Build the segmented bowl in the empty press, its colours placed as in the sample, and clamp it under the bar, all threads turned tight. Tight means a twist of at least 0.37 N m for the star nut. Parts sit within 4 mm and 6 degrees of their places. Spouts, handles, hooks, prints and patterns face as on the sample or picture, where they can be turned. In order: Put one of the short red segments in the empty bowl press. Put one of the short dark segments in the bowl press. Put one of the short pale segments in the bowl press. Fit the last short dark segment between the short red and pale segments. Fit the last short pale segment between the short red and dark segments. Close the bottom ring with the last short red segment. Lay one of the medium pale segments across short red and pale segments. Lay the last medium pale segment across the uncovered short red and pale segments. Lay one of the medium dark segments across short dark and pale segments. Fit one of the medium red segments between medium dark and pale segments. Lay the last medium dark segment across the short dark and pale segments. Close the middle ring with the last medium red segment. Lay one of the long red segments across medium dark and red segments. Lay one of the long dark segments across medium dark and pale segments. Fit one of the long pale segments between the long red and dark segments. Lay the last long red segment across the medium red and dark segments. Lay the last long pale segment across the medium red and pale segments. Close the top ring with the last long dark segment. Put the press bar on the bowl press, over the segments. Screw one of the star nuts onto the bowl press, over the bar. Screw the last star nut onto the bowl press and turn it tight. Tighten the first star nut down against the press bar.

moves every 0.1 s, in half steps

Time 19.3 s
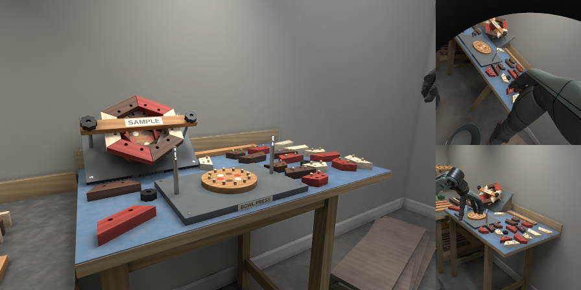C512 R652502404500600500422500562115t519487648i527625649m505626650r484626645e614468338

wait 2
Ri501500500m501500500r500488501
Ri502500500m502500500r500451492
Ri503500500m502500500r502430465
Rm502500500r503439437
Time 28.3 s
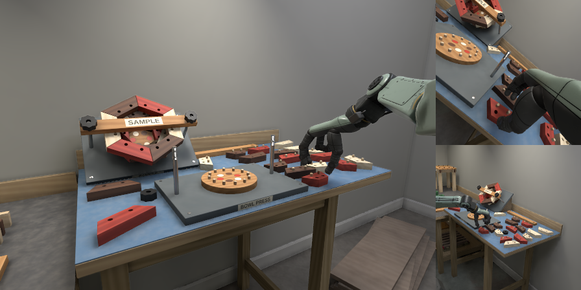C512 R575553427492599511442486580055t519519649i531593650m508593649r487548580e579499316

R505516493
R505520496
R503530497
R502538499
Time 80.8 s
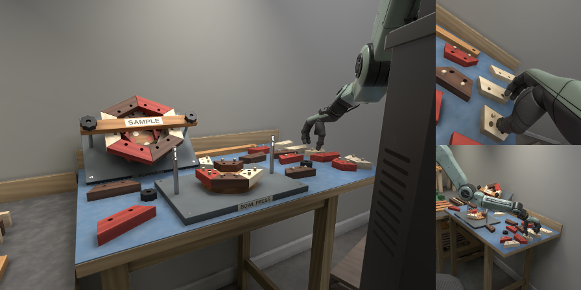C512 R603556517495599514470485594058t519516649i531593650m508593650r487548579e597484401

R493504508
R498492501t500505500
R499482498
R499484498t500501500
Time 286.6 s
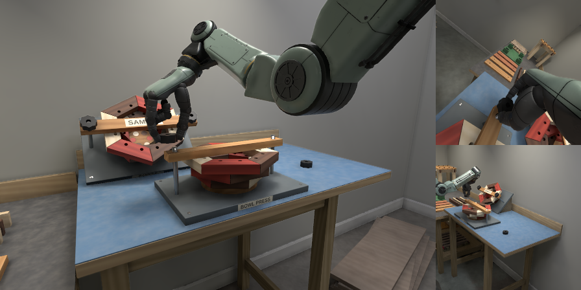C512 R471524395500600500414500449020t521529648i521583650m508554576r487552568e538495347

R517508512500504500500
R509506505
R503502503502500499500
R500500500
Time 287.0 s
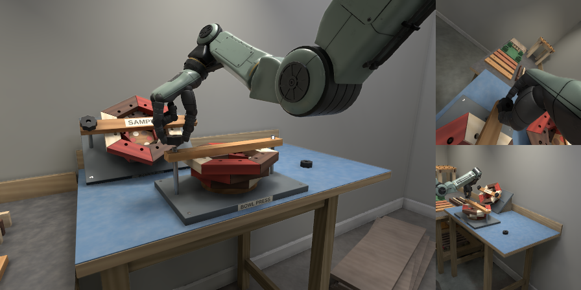C512 R474525397500600500413500450020t521529648i521583650m508554576r487552568e539495347

hold
hold
hold
hold
R498504501
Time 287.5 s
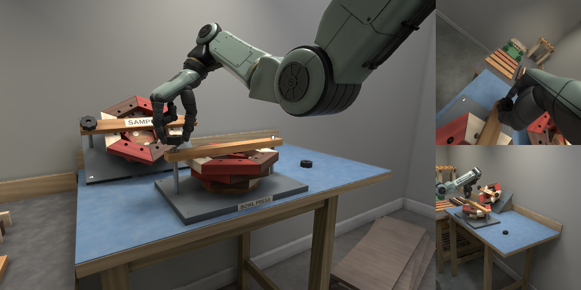C512 R474525397500600500413500450020t521529648i521583650m508554576r487552568e539495347

R497510503
R498510501
R500508500
R501508502
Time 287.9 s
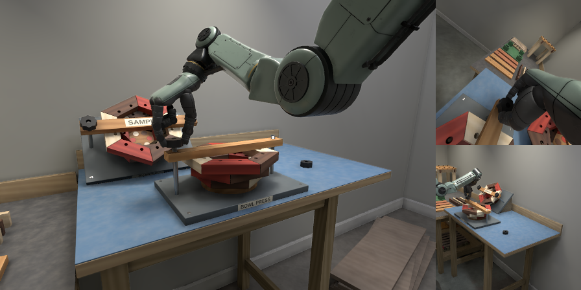C512 R473527397500600500413500450020t521529648i521583650m508554576r487552568e539495347

R500508500
R500506500
R502504499
R502504499
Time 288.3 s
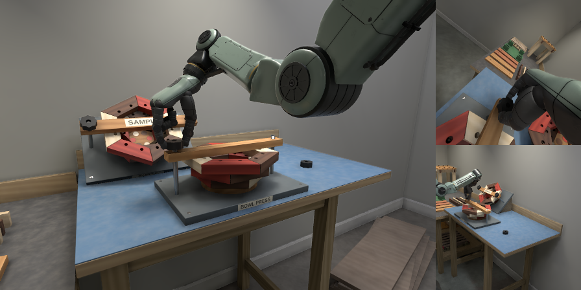C512 R473528397500600500413500450020t521529648i521583650m508554576r487552568e539496346

R502504499500506500500
R502504499500536500500t504540485
R502504499500570500500
R502504499500584500500
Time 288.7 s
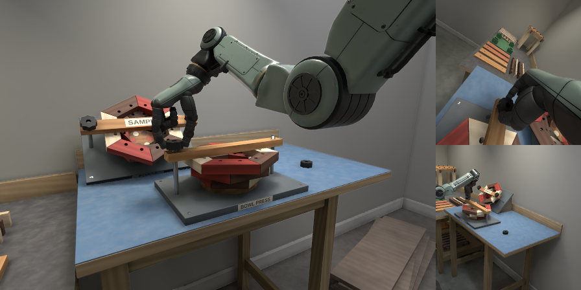C512 R473528397500600500403500475020t521529648i521583650m508554576r487552568e543501341

R502504499500584500500
R500504500500582500500
R500504500500580500500
R502504499500578500500
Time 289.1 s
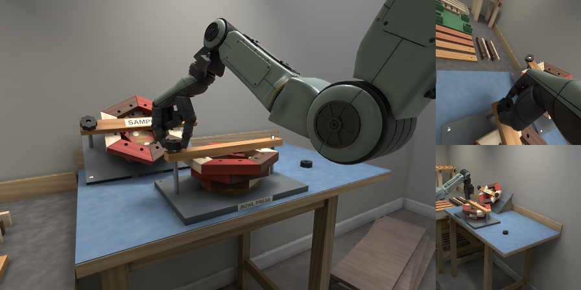C512 R473528397500600500407500537020t520529648i521583650m508554576r487552568e547509328

R502504499500576500500
R502504499502574499500
R502504499502574499500
R502504499500574500500
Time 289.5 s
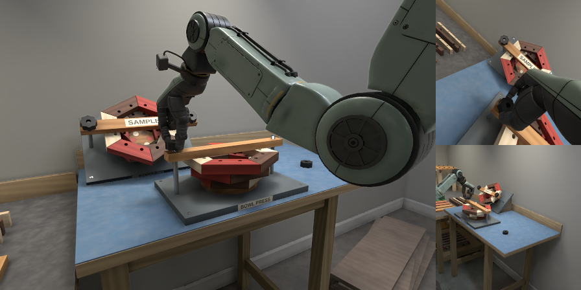C512 R473528397500600500442500581020t520530648i521583650m508554576r487552568e546511320

R500504500499574498500
R500504500500576497500
R502504499500580497500
R502504499500566500500
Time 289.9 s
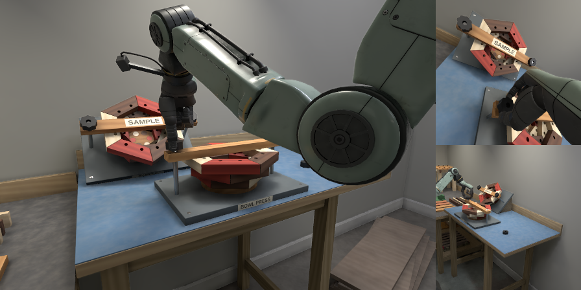C512 R473528397500600500496500600020t520530648i521583650m508554576r487552568e539509318

R502504499500532500500
R502504499500508497500
hold
hold
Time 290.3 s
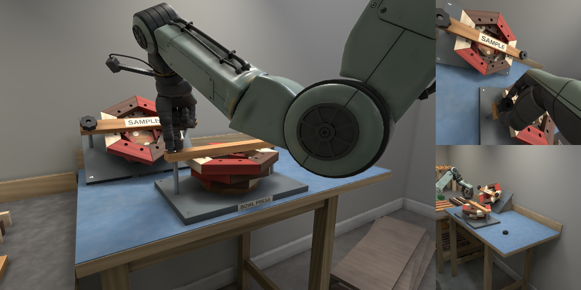C512 R473528397500600501510499599020t520530648i521583650m508554576r487552568e536508319

R502502499t503523494i502477494
Rt500502500i500498500
Rt500499500i500501500
hold
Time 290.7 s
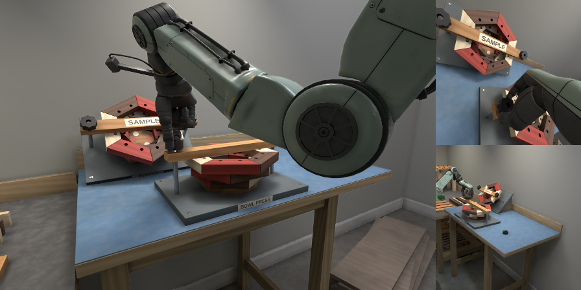C512 R473528397500600501510499599022t521528649i521585651m508554576r487552568e536508319

R501500494t500500499
R503496487t500499500i500500499
R518498475t500496500i500502500
R533498461t499492500i499504499m500499506r500498505
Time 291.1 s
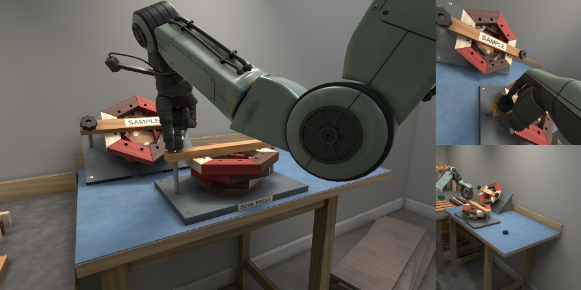C512 R475528395500600501510499599027t521527648i521592651m508554576r487552568e537509317

R528500449t499492500i499503499m500498509r500497508
R509500444m500498509r500497508
R483500450i500497499m500500507r500499506
R460500463i501494500m500501505r500499504
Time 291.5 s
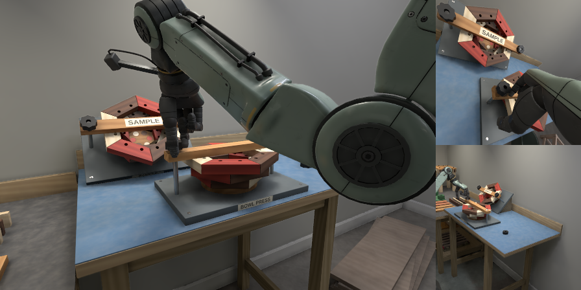C512 R478528384501600501511499599037t520519648i518599649m508551586r487549576e541512311

R443500484498498501500i502494500r500500503
R435500509
R452504536r500500501
R475504551i500506501
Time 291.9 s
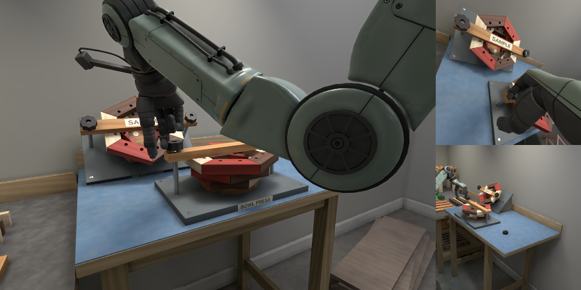C512 R467528384501600501511499599032t520519648i520588649m508552589r487549579e534509314

R504502553i500508501
R529500549i499508501
R546498532i498508501
R557500510i497505500
